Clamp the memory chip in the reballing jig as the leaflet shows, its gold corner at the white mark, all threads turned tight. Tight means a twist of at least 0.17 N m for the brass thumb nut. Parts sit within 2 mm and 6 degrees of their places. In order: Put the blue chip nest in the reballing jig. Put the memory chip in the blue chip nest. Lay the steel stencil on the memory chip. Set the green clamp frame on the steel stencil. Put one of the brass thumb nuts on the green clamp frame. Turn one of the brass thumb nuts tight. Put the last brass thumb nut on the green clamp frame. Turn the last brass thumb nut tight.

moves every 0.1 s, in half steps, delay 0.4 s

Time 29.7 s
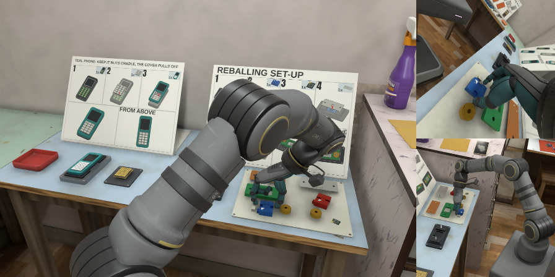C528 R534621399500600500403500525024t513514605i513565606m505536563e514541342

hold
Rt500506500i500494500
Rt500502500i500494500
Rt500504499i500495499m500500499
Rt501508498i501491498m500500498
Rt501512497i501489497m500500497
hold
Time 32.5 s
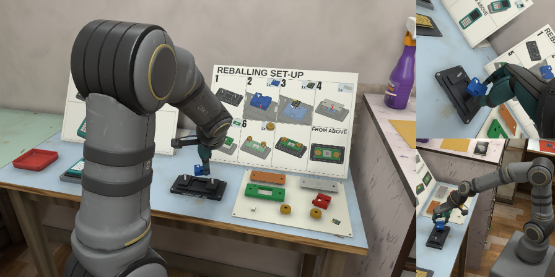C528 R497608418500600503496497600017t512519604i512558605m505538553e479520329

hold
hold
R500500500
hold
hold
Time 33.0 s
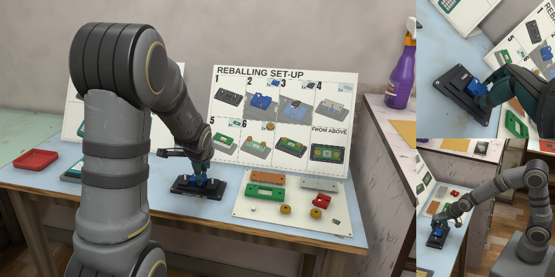C528 R495617420499600505525495597017t512519604i512558605m505538553e477521333

hold
hold
hold
hold
R503498499
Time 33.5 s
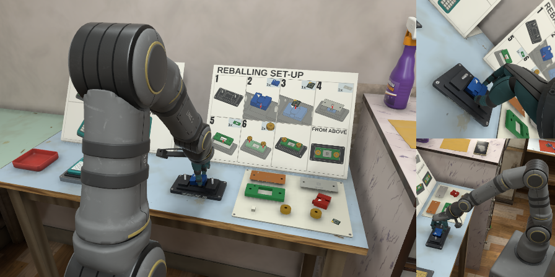C528 R495617420500600505525495597017t512519604i512558605m505538553e476521333

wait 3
R504502500501502503500
R505504498504504505500
R505506498
R504506497503504504500
R501506498
R499504497
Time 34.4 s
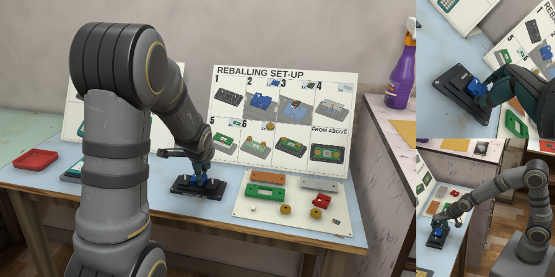C528 R495617420499600505525495597017t512519604i512558605m505538553e477521333

hold
R496500498
R498500499497500501500
R500502500494500503500
R504502502493500505500
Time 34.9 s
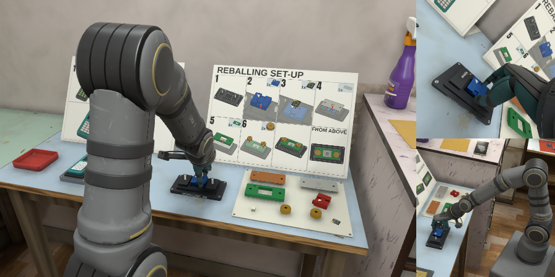C528 R495618420497600507527494596017t512519604i512558605m505538553e478521333

R505504503494500508500t499512497i502488497
R505504503
R504504502497500505500
hold
hold
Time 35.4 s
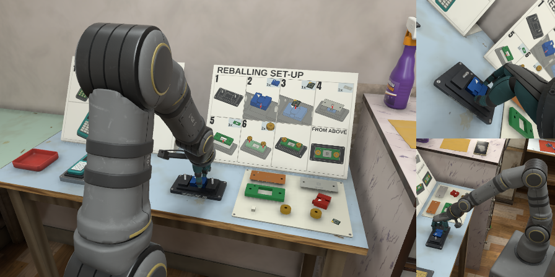C528 R495619419496600504527497596017t512519604i512558605m505538553e478521334

hold
R503496499
R503492499
R503488499
R502486501
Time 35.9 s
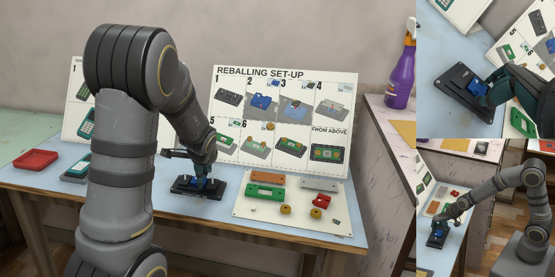C528 R495619420493600502527500596017t511519604i513558605m505538553e480522335

R502488501
Rt502512498
hold
hold
hold
